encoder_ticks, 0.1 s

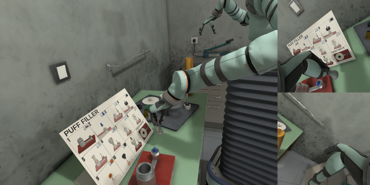R joints 41 64 -20 143 102 -129 112, 377 -222 398, 0 0 -100, 100 0 0, 81, tips 13 -10 103, 18 89 104, 3 90 105. L joints -37 65 7 108 42 -42 76, 270 551 139, 9 -12 -99, -78 -62 0, 0, tips 13 -33 104, 18 -41 105, 3 -44 106. Torso joints 316. Base. Camera -60 957 489, 66 -65 -38, -73 -67 -13
2517,2771,1816,3673,3211,580,3323,81,13,-10,103,18,89,104,3,90,105,1631,2789,2127,3275,2525,1570,2915,0,13,-33,104,18,-41,105,3,-44,106,316,0,0,2048

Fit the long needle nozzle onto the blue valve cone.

2515,2770,1816,3673,3208,580,3322,81,13,-10,103,18,89,104,3,90,105,1588,2813,2166,3225,2546,1606,2932,0,13,-38,103,17,-38,104,4,-41,104,317,0,0,2048
